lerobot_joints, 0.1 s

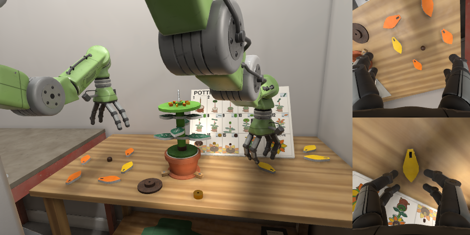R joints 10 34 19 32 148 102 4, 623 -293 40, -1 0 -100, -70 72 0, 53, tips 18 -35 147, 18 34 147, -18 35 147, -18 -35 146. L joints 10 -19 74 58 62 -150 -51, 475 266 178, 0 0 -100, 22 97 0, 126, tips 19 85 140, 18 -85 140, -18 -85 140, -18 84 140. Torso joints 722. Base. Camera -149 -307 402, 88 40 -26, 39 -92 -7
{"right_j1.pos": 9.9, "right_j2.pos": 33.9, "right_j3.pos": 19.2, "right_j4.pos": 31.7, "right_j5.pos": 148.0, "right_j6.pos": 102.4, "right_j7.pos": 4.0, "right_grip.pos": 42, "right_thumb_x.pos": 18.3, "right_thumb_y.pos": -34.9, "right_thumb_z.pos": 146.8, "right_index_x.pos": 18.4, "right_index_y.pos": 34.5, "right_index_z.pos": 146.8, "right_middle_x.pos": -18.4, "right_middle_y.pos": 34.9, "right_middle_z.pos": 146.6, "right_ring_x.pos": -18.4, "right_ring_y.pos": -34.8, "right_ring_z.pos": 146.3, "left_j1.pos": 10.0, "left_j2.pos": -18.5, "left_j3.pos": 73.6, "left_j4.pos": 58.4, "left_j5.pos": 61.9, "left_j6.pos": -150.0, "left_j7.pos": -51.1, "left_grip.pos": 100, "left_thumb_x.pos": 18.6, "left_thumb_y.pos": 85.3, "left_thumb_z.pos": 139.9, "left_index_x.pos": 18.4, "left_index_y.pos": -85.4, "left_index_z.pos": 139.6, "left_middle_x.pos": -18.4, "left_middle_y.pos": -85.0, "left_middle_z.pos": 139.6, "left_ring_x.pos": -18.4, "left_ring_y.pos": 84.4, "left_ring_z.pos": 140.3, "t1.pos": 721.9, "forward.pos": 0.0, "left.pos": 0.0, "turn_left.pos": 0.0}

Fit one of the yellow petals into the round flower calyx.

{"right_j1.pos": 10.0, "right_j2.pos": 36.7, "right_j3.pos": 14.6, "right_j4.pos": 29.8, "right_j5.pos": 150.5, "right_j6.pos": 97.3, "right_j7.pos": 6.2, "right_grip.pos": 43, "right_thumb_x.pos": 18.3, "right_thumb_y.pos": -35.1, "right_thumb_z.pos": 146.8, "right_index_x.pos": 18.4, "right_index_y.pos": 34.5, "right_index_z.pos": 146.8, "right_middle_x.pos": -18.4, "right_middle_y.pos": 35.2, "right_middle_z.pos": 146.6, "right_ring_x.pos": -18.4, "right_ring_y.pos": -35.2, "right_ring_z.pos": 146.4, "left_j1.pos": 10.0, "left_j2.pos": -18.5, "left_j3.pos": 73.5, "left_j4.pos": 58.4, "left_j5.pos": 62.0, "left_j6.pos": -150.0, "left_j7.pos": -51.1, "left_grip.pos": 100, "left_thumb_x.pos": 18.6, "left_thumb_y.pos": 85.2, "left_thumb_z.pos": 140.0, "left_index_x.pos": 18.4, "left_index_y.pos": -85.1, "left_index_z.pos": 139.8, "left_middle_x.pos": -18.4, "left_middle_y.pos": -85.2, "left_middle_z.pos": 140.0, "left_ring_x.pos": -18.4, "left_ring_y.pos": 84.4, "left_ring_z.pos": 140.5, "t1.pos": 721.9, "forward.pos": 0.1, "left.pos": 0.1, "turn_left.pos": 0.0}
